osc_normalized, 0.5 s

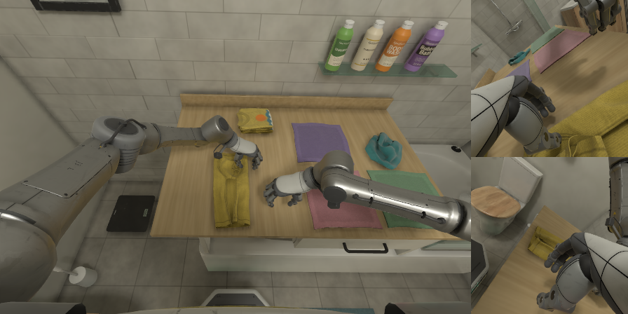R 445 -137 954, 0 0 -100, 11 99 0, 46, tips 13 20 134, 25 82 135, 7 81 135, -11 82 132. L 640 -34 895, 0 -6 -100, 0 100 -6, 37, tips 14 -24 134, 25 -78 135, 6 -78 135, -11 -78 132. Base. Head 0 52. Camera 131 31 1610, 61 -2 -79, 0 -100 2

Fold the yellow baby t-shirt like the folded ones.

[0.102, -0.206, 0.027, 0.002, -0.001, -0.094, 0.11, 0.000, 0.000, 0.000, 0.000, 0.000, 0.000, 0.000, 0.000, 0.000, 0.000, 0.000, 0.000, 0.056, -0.022, 0.143, -0.008, 0.002, 0.081, 0.27, 0.000, 0.000, 0.000, 0.000, 0.000, 0.000, 0.000, 0.000, 0.000, 0.000, 0.000, 0.000, 0.000, 0.000, 0.000, 0.000, 0.000]
